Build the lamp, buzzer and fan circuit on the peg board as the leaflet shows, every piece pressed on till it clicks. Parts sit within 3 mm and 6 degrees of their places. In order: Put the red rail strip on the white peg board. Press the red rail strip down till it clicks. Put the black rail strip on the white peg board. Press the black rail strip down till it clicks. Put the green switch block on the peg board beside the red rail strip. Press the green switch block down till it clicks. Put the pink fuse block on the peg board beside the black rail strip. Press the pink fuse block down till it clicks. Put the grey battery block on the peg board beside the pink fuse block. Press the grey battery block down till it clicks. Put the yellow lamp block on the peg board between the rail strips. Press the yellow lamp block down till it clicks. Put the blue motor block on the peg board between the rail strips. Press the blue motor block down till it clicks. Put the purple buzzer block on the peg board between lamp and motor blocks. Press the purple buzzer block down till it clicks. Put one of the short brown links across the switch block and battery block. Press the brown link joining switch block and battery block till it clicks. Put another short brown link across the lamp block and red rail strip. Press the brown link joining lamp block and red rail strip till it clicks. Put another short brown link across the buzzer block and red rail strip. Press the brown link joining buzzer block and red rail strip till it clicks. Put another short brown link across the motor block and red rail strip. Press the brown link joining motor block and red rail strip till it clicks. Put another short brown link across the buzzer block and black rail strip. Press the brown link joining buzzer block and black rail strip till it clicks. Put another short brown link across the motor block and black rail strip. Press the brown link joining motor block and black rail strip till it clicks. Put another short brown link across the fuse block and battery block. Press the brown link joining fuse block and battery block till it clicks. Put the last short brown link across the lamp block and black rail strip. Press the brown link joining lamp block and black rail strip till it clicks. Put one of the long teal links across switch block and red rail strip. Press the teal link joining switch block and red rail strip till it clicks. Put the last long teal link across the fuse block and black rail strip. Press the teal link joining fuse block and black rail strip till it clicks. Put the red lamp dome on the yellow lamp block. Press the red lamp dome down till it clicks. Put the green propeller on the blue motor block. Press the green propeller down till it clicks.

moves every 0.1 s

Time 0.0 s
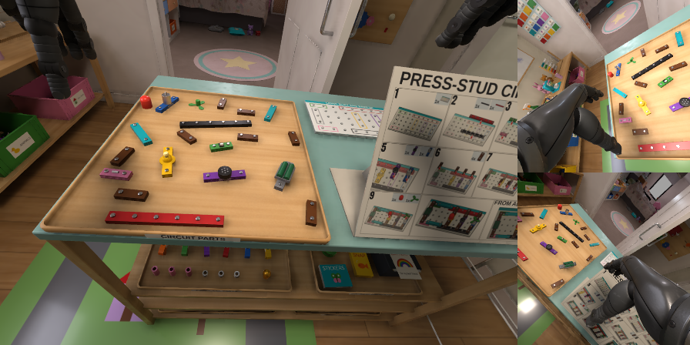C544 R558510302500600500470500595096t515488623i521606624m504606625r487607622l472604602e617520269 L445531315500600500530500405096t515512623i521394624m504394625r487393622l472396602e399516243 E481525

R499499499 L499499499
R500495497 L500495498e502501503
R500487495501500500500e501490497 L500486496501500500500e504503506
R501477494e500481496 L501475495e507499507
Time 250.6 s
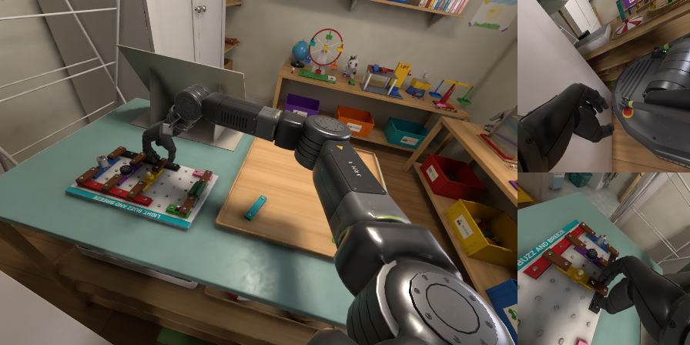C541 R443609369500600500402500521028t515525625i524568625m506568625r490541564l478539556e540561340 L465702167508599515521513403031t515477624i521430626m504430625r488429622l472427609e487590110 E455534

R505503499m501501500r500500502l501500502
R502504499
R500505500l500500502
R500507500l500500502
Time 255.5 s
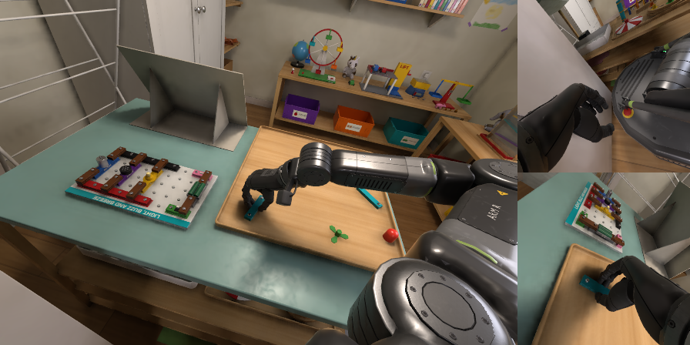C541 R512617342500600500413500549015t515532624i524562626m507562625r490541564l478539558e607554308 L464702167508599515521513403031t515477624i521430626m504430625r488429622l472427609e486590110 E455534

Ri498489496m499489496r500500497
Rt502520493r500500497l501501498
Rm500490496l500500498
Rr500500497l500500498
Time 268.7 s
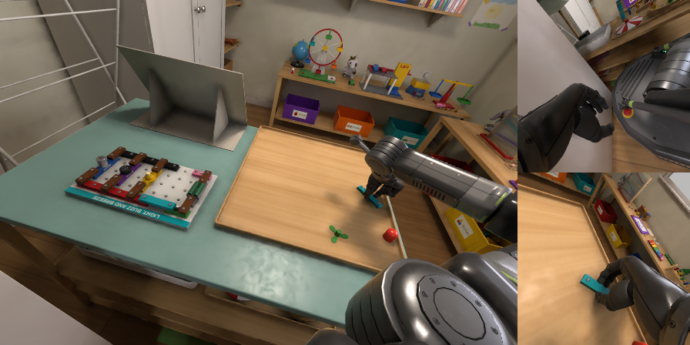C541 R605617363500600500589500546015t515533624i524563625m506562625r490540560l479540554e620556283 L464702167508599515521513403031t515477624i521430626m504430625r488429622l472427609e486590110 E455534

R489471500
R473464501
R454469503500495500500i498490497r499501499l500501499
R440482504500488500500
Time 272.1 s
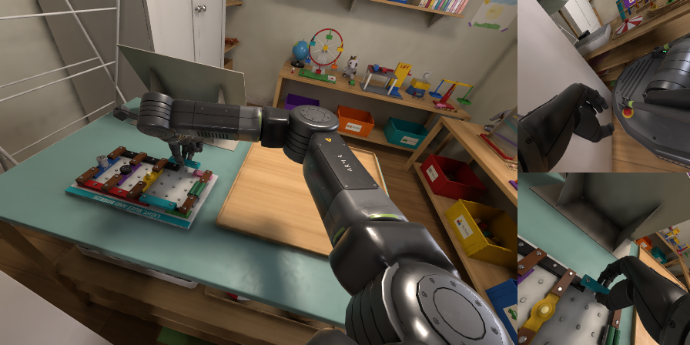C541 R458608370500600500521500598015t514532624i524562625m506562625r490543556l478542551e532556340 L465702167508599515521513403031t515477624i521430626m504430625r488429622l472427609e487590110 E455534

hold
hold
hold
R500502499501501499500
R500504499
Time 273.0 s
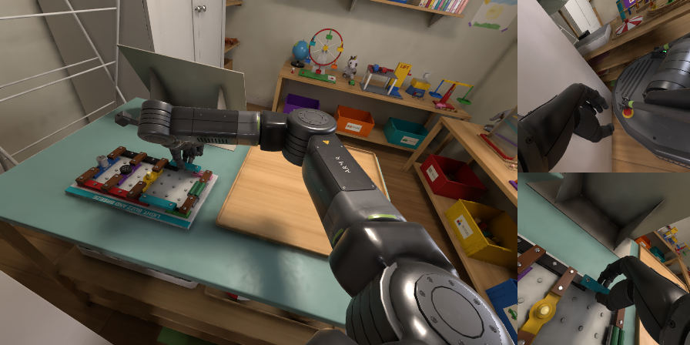C541 R458611370500600501522499597015t514532624i524562625m506562625r490543556l478542551e531558340 L465702167508599515521513403031t515477624i521430626m504430625r488429622l472427609e487590110 E455534

R499504500
R499504500
R500504500
R500503500
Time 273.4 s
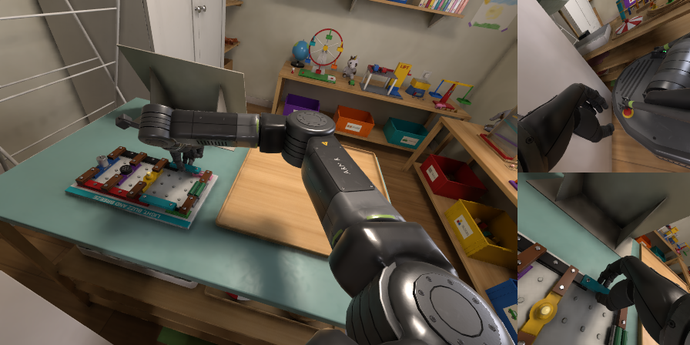C541 R458613370500600501522499597015t514532624i523562625m506562625r490543556l478542551e531559340 L465702167508598515521513403031t515477624i521430626m504430625r488429622l472427609e487590110 E455534

hold
R500503501
hold
R500503500
hold
Rt501510497i499495498m500495498
R500501500499500499500t500499500i500499500m500499500
R500500501i500501500m500501500
R500500500499500500500t500499500i500502500m500502500
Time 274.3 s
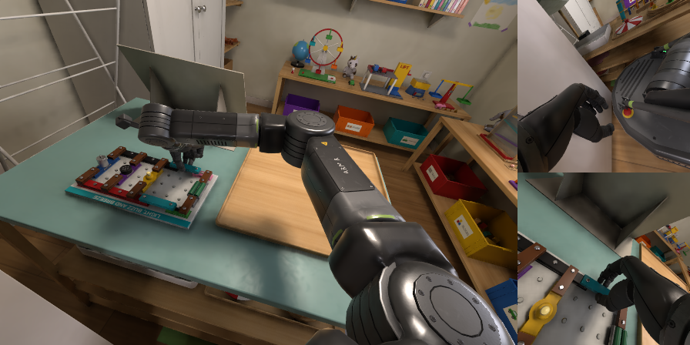C541 R458613370500600501523499597018t514530625i524563625m506563625r490543556l478542551e531559340 L465702167508598515521513403031t515477624i521430626m504430625r488429622l472427609e487590110 E455534

R500500500t500499500i500503500m500503500
Rt500498500i500503500m500503500
Rt500497500i500503500m500503500
Ri500501500m500501500r500499502l500499501
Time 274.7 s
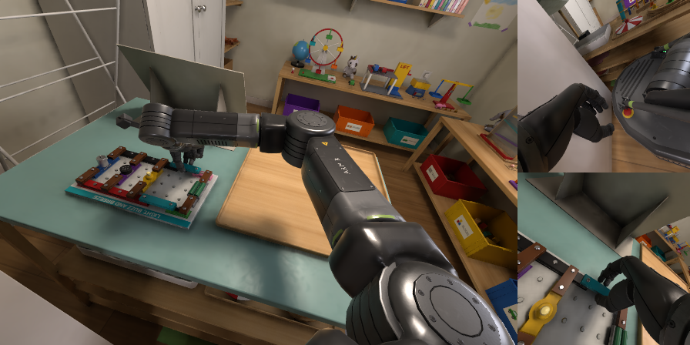C541 R458613370500600500522500597023t514528625i524566625m506566625r490543556l478542551e531559340 L465702167508599515521513403031t515477624i521430626m504430625r488429622l472427609e487590110 E455534

Rt501498500r500499504l501497503
Rl500498504
R500496500t501498500i500502500m500502500r500498506l501499506
R500490500r500499505l501499505
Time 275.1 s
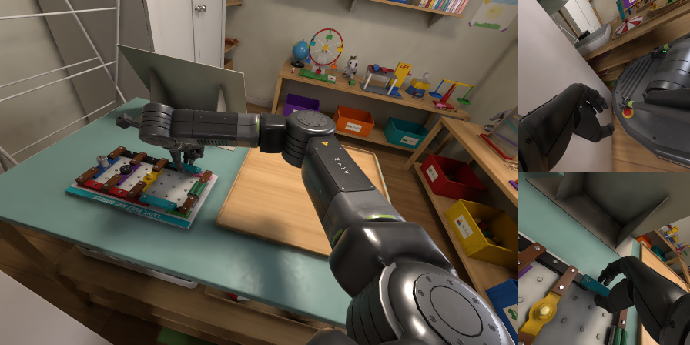C541 R458613370500600500523500597025t514527625i523566625m506566625r490542560l478540554e531559340 L465702167508599515521513403031t515477624i521430626m504430625r488429622l472427609e487590110 E455534

R499487497r500499505
R498491491r500500502l500500502
R498496488r500500502
R498500489l500500501e498497500
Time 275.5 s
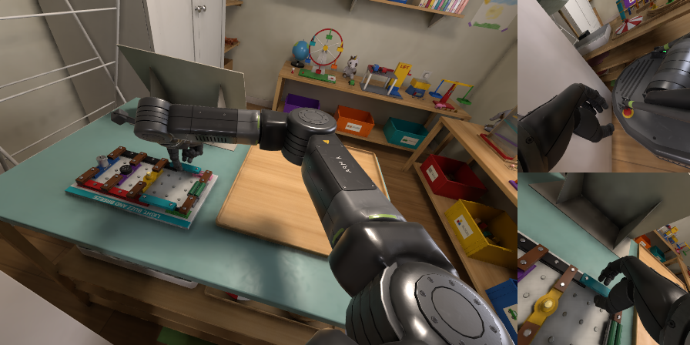C541 R458609367500600501522499597028t515525625i524568625m506568625r490540565l479539559e531558340 L465702167508599515521513403031t515477624i521430626m504430625r488429622l472427609e487590110 E455534

R498502493
R499502497
R499504499
R500506500
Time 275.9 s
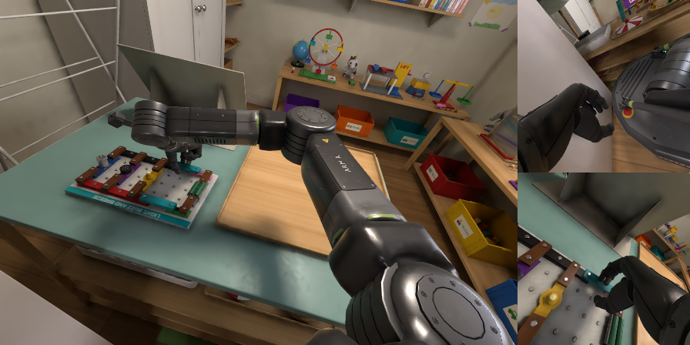C541 R457610365500600500523500597028t515525625i524568625m506568625r490540566l479539560e531557340 L465702167508598515521513403031t515477624i521430626m504430625r488429622l472427609e487590110 E455534

R500508500
R500510500
R500513500
R500516500
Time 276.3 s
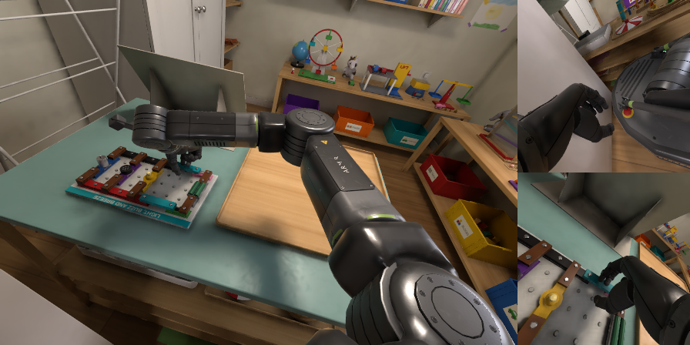C541 R457611366499600502523498597027t515525625i523567625m506567624r490540566l479539560e530558340 L465702167508598515521513403031t515477624i521430626m504430625r488429622l472427609e487590111 E455534

R500516499m500502501
R500515499i501503502
R500515499m501504502
Ri501504502
hold
R500514499i501505502m500505503
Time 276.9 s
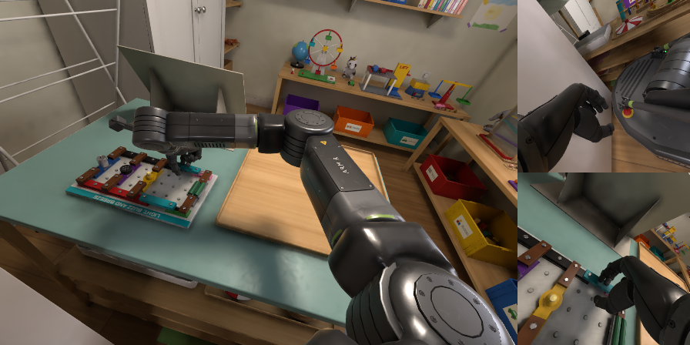C541 R457611366499600503523497597027t515525625i523566625m506567624r490540566l479539560e530559341 L464702168508598515521513403031t515477624i521430626m504430625r488429622l472427609e486590111 E455534

R500505499
R501494499t500498500i501508502m500507503
R504485499t500494500i501511501m500511502
R510478498498499500500i500507500m500508500
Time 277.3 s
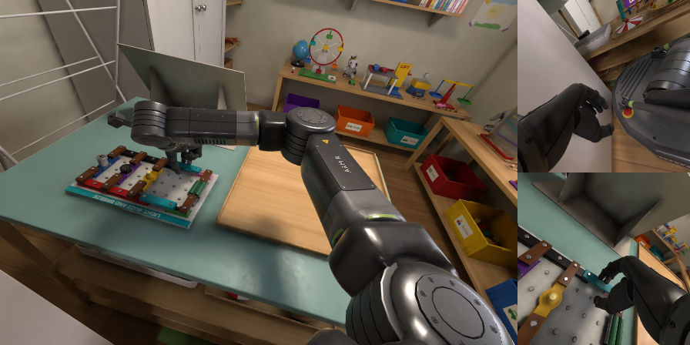C542 R458608365500600501523499597036t515523625i524574627m506574627r490540566l479539560e531557340 L465702167509599515521513403031t515477624i521430626m504430625r488429622l472427609e487590110 E455534

R525479493499492500500i500501499m500501499e532488502
R539486490500484500500i500497499m500497498e553490501
R542494490500475500500i500497499
R538499491499469500500
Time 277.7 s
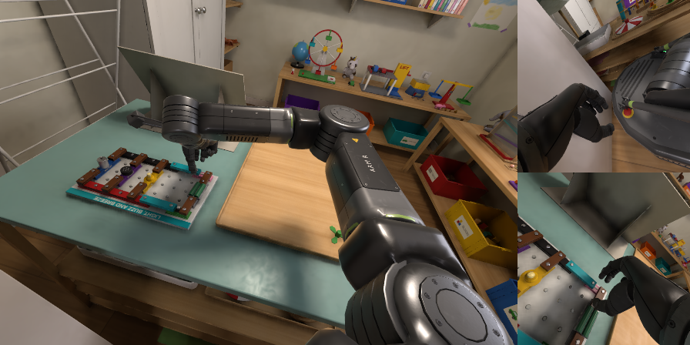C541 R470603362500600501502499600040t515519625i524574626m506575625r490540566l479539560e549554341 L464703167508598515521513403031t515477624i521430626m504430625r488429622l472427609e487591111 E455534

R542501489499465500500
R550500487500465500500
R556499485500465500500
R557500485500465500500
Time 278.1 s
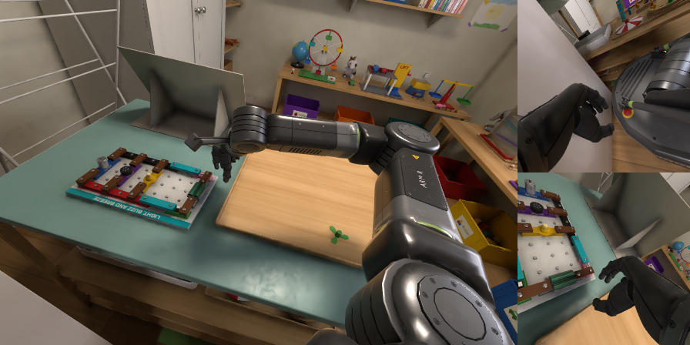C541 R490603356500600501454499589040t515519625i524574625m506574625r490540566l479539560e581555331 L464703167508599515521513403031t515477624i521430626m504430625r488429622l472427609e486591110 E455534

R557501485499465499500
R556501485499465499500e561502446
R555500486500466500500e549504445
R552500487500467500500
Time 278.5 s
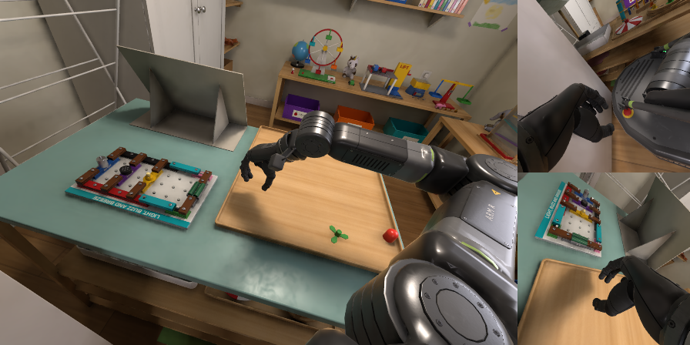C541 R514603350500600501417500556040t515519625i524574625m506574625r490540566l479539560e607556309 L464702167508599515521513403031t515477624i521430626m504430625r488429622l472427609e486590110 E455534

R553500488499467499500
R553500487499467499500
R554500486499466500500e516509467
R556500485499464500500e511511474
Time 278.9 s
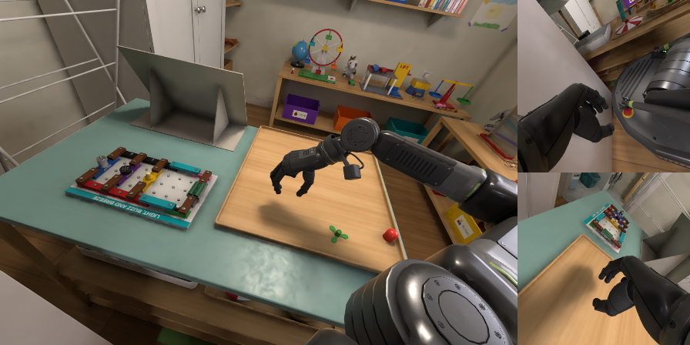C541 R533603345500600501402500519040t515519625i524574625m506574625r490540566l479539560e617558292 L464702167508599515521513403031t515477624i521430626m504430625r488429622l472427609e486590110 E455534

R556500485499464500500e507510481
R557500485499464499500e505506486
R557500485499464499500e503503491
R558500485499463498500e502501494
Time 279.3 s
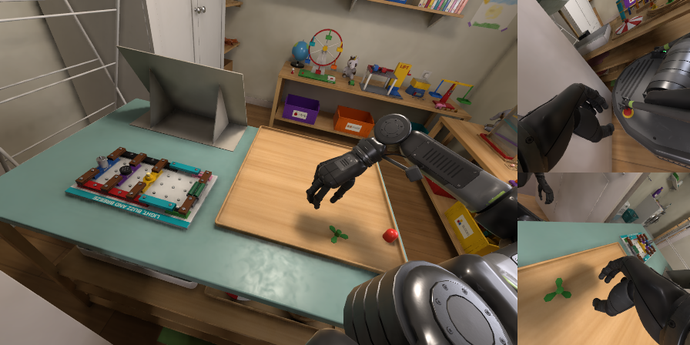C541 R559603338499600502407499463040t515519625i524574625m506574625r490540566l479539560e619561285 L464703167508599515521513403031t515477624i521430626m504430625r488429622l472427609e486591110 E455534

R557500485498464498500e502495495
R557499485498464498500e502484496
R557499485499464498500e502473495
R556499485499465498500e501467494
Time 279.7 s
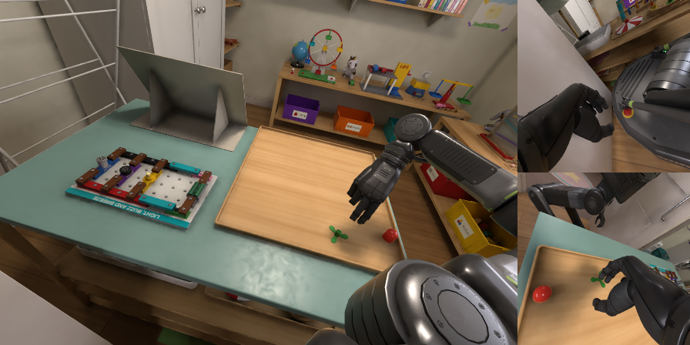C541 R583604332499600501437500423040t515519625i524574625m506574625r490540566l479539560e620555282 L464703167508599515521513403031t515477624i521430626m504430625r488429622l472427609e486591110 E455534

R551498487499468498500e499467496
R544498489499472499500e498470496
R534499491499479499500e498474496
R525499493499485498500e498479496
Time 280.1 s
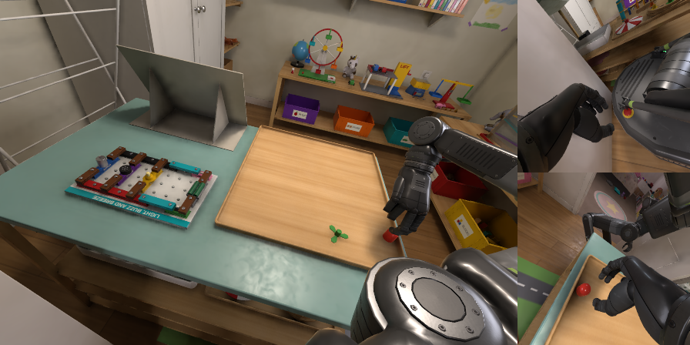C541 R602603327499600500471500404040t515519625i524574625m506574625r490540566l479539560e620543280 L464702167508599515521513403031t515477624i521430626m504430625r488429622l472427609e486590110 E455534

R514499497499492498500e498486499
R506499499
hold
R499499500500500500500
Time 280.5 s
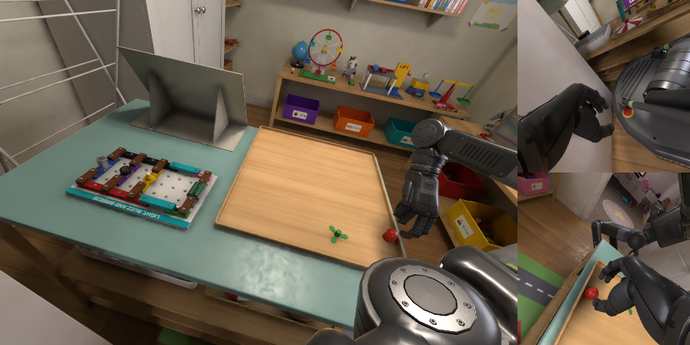C541 R606604326500600500478500402040t515519625i524574625m506574625r490540566l479539560e619539280 L464703167508599515521513403031t515477624i521430626m504430625r488429622l472427609e486591110 E455534

hold
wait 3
R497498500
hold
hold
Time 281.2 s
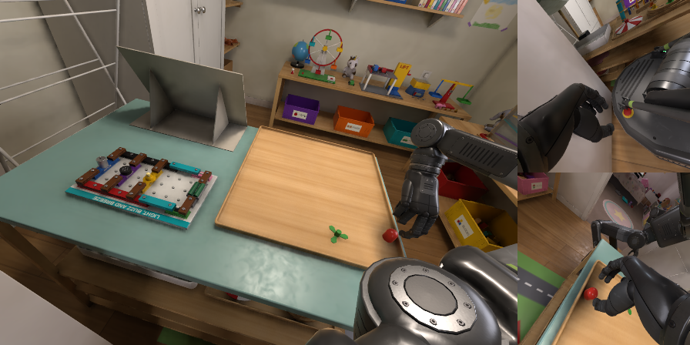C541 R605604326500600500478500402040t515519625i524574625m506574625r490540566l479539560e619540280 L464703167508599515521513403031t515477624i521430626m504430625r488429622l472427609e486591110 E455534

hold
R498505500
R496512501500499500500e498495503
R496518501e496492506
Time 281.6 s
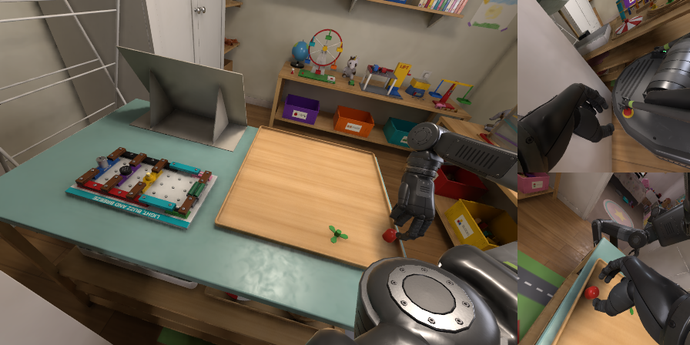C541 R605607326499600500479500402040t515519625i524574625m506574625r490540566l479539560e619539280 L464703167508599515521513403031t515477624i521430626m504430625r488429622l472427609e486591110 E455534

R497520500
R498517500
R499513500t500503500i500497500m500498500
R499508500t500506500i500495500m500495500
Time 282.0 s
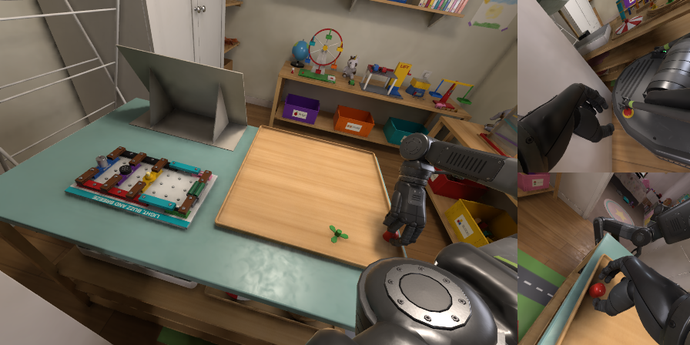C541 R605614326499600500479499402037t515520625i524572625m506573625r490540566l479539560e618538283 L464702167508599515521513403031t515477624i521430626m504430625r488429622l472427609e486590110 E455534

R499503500
R499500500t500505500i500495500m500495500
Rt500505500i500495500m500495500
Rt500505500i500495500m500495500
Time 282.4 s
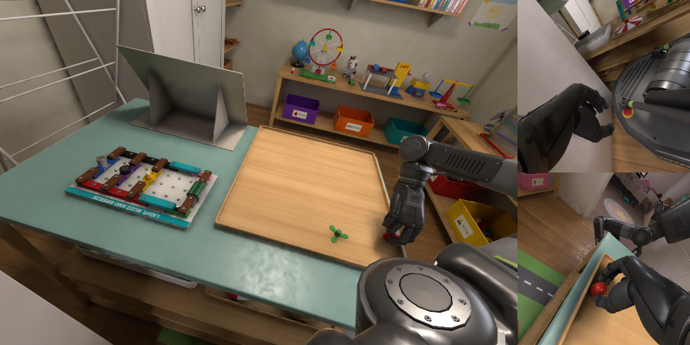C541 R605614326499600500479500402025t515527625i524566625m506567625r490540566l479539560e618539283 L464702167508599515521513403031t515477624i521430626m504430625r488429622l472427609e486590110 E455534

Rt500505500i500495500m500495500
Rt500502499i499499500m500499500
Rt501508498i499497499m500498499r500500499l500500499
Rt502515496i499494498m500495498r500500497l501500497
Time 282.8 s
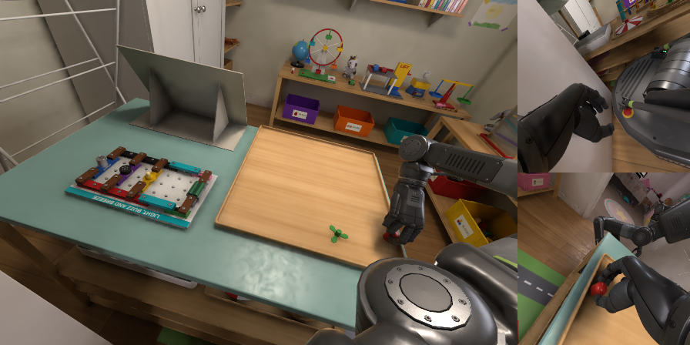C541 R605614326499600500479500402023t515528625i524565626m506566625r490540566l479539559e618539283 L464702167508599515521513403031t515477624i521430626m504430625r488429622l472427609e486590110 E455534

Rt502519494i499491497m500492496
Rr500500497l501501497
Ri498490497m499492497r500500497l501500497
Rt501517495r500500497l500500498
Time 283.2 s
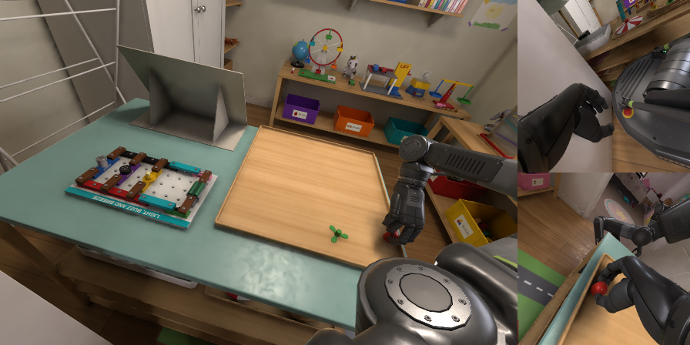C541 R605614326499600500479500402021t515529624i524565625m506565625r490540562l479539556e618539283 L464702167508599515521513403031t515477624i521430626m504430625r488429622l472427609e486590110 E455534

R498493500500500499500r500500497l500500498
R498482500
R486473502500501499500r500501497l500501498
R466470506500503500500e496488505
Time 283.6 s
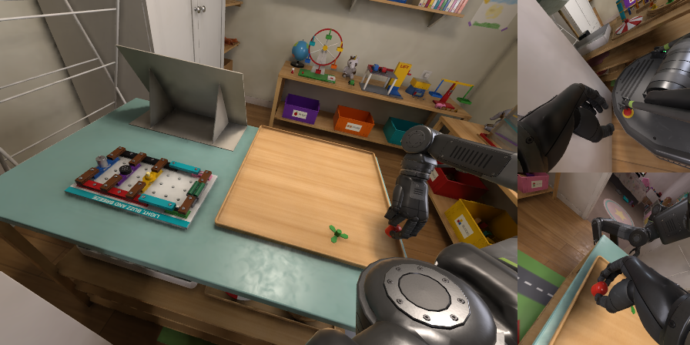C541 R601607327500600500478500402021t514529624i524565625m506565625r490541558l479540553e618537282 L464702167508599515521513403031t515477624i521430626m504430625r488429622l472427609e486590110 E455534

R446477510500507500500e493489515
R435488512500512500500r499501498l500501499
R431497513500515500500
R430499513500515501500
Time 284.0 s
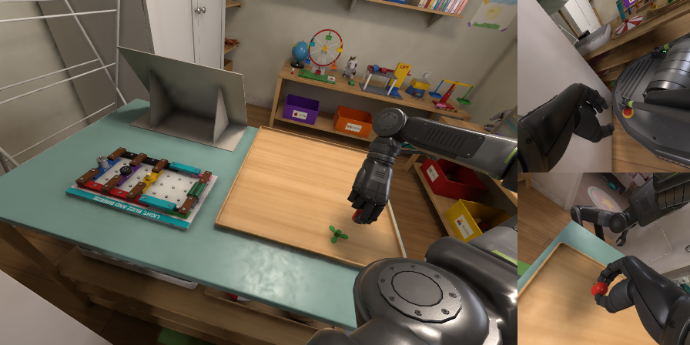C541 R575603332501600500462500407021t514529624i524565625m506565625r490542557l478541552e615536290 L464703167508599515521513403031t515477624i521430626m504430625r488429622l472427609e486591110 E455534

R430499513500514501500
R429499513500513501500r500502499l500501499
R430500513500513500500
R429500513500513501500
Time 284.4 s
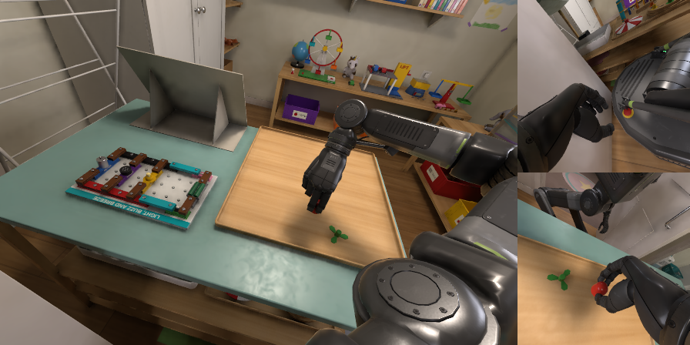C541 R547603337501600499446500416021t514529624i524565625m506565625r490543556l478542551e609543304 L464703167508599515521513403031t515477624i521430626m504430625r488429622l472427609e486591110 E455534

R428499514501513501500
R430499514501513501500
R429499513501513501500
R429500513500513500500
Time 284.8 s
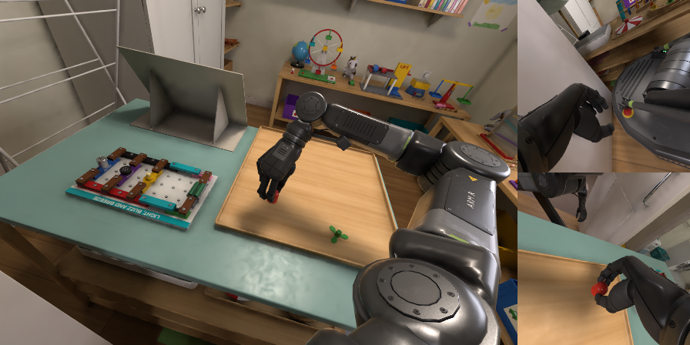C541 R518603342501600499432500427021t514529624i524565625m506565625r490543556l478542551e597555319 L464703167508599515521513403031t515477624i521430626m504430625r488429622l472427609e486591110 E455534

R429499514500513500500
R430499514501513501500
R429499514501513501500e450519527
R430500513501513500500
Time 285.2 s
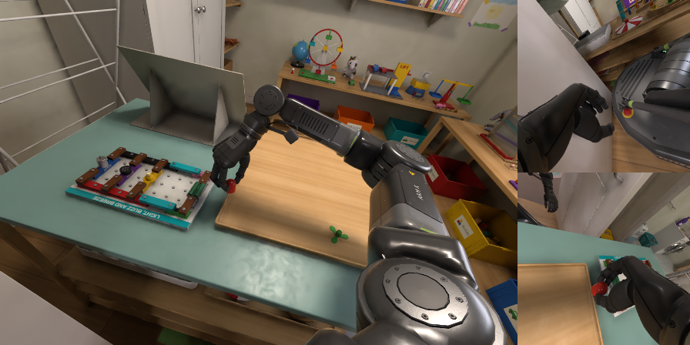C541 R490602347501600499420500441021t514529624i524565625m506565625r490543556l478542551e578565331 L464702167508599515521513403031t515477624i521430626m504430625r488429622l472427609e486590110 E455534

R429499514501513500500
R430500514501513500500
R430500514501513501500
R429500513501513501500e441501509
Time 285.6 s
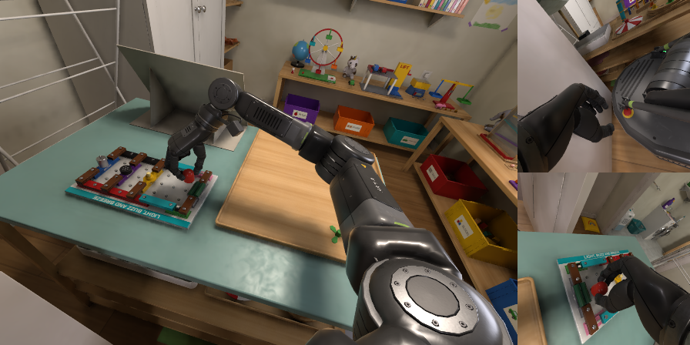C541 R466602351500600499411500454021t514529624i524565625m506565625r490543556l478542551e555570338 L465702167508599515521513403031t515477624i521430626m504430625r488429622l472427609e487590110 E455534

R434499513501512500500
R442499511501510500500
R454500509502508500500
R467500507502506500500
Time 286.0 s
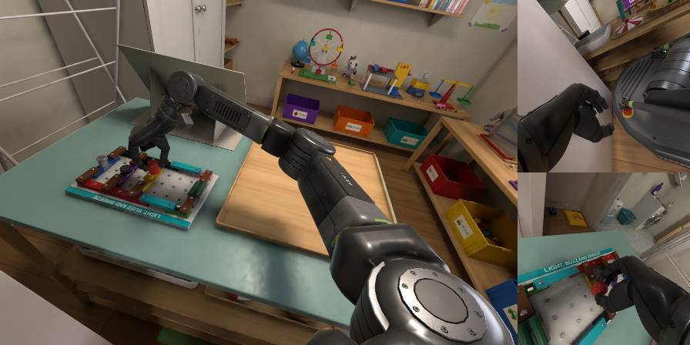C541 R440602355501600499405500468021t514529624i524565625m506565625r490543556l478542551e534569339 L465702167509599515521513403031t515477624i521430626m504430625r488429622l472427609e487590110 E455534

R481500505
R492500503
hold
hold
hold
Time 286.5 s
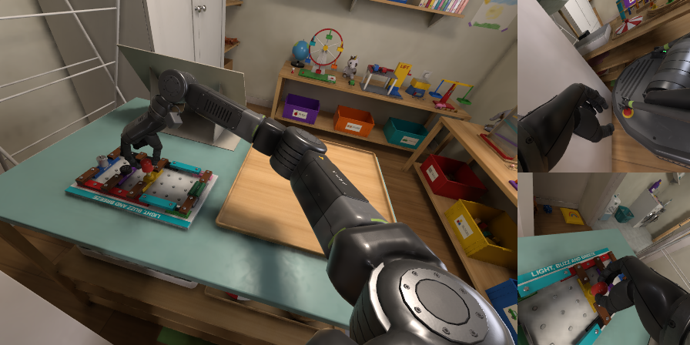C541 R437602356500600500405500470021t514529624i524565625m506565625r490543556l478542551e529568338 L465702167508599515521513403031t515477624i521430626m504430625r488429622l472427609e487590110 E455534

hold
hold
R501500500
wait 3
R499502500
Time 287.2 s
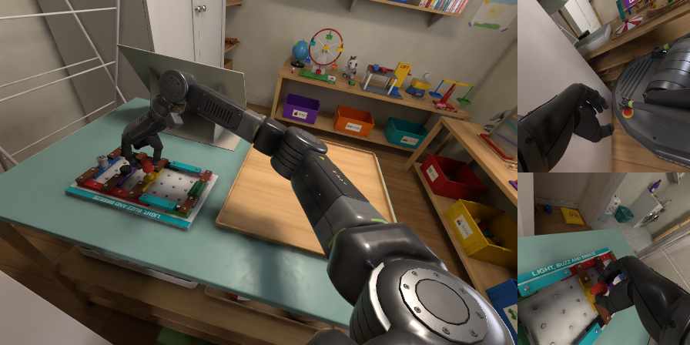C541 R437602356500600500405500470021t514529624i524565625m506565625r490543556l478542551e529568338 L465702167508599515521513403031t515477624i521430626m504430625r488429622l472427609e487590110 E455534

R498504499
R498504499
R499502500
R500503500
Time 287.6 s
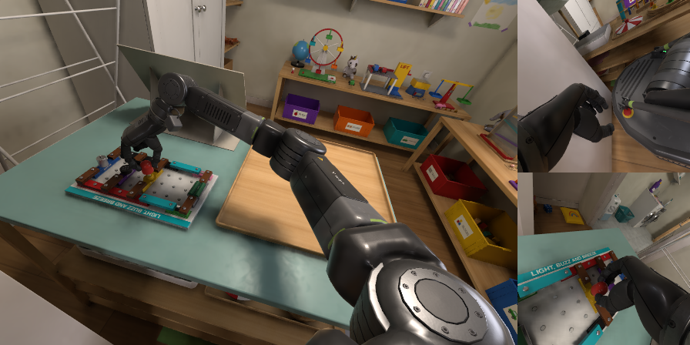C541 R437604356500600500405500470021t514529624i524565625m506565625r490543556l478542551e529569338 L465702167509599515521513403031t515477624i521430626m504430625r488429622l472427609e487590110 E455534

R500506500
R500509500
R500510500500501501500
R500509500
